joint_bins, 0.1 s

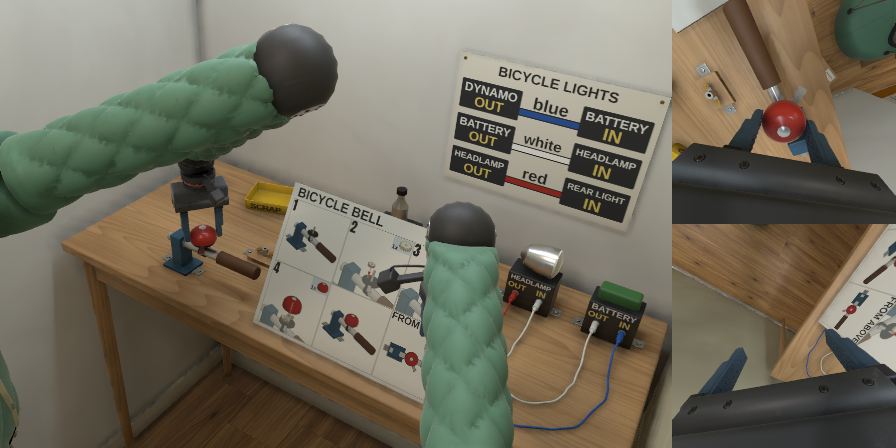R joints 89 27 -81 99 -91 98 -107, 792 9 252, 0 0 -100, 0 100 0, 110. L joints 117 -9 121 132 87 54 165, 464 574 118, 0 0 -100, -98 -18 0, 57. Torso joints 692. Base. Camera 492 -628 917, 18 82 -55, 98 -19 4

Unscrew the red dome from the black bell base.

128 128 128 128 128 128 128 255 129 129 129 128 128 126 116 156 128 128 128 128
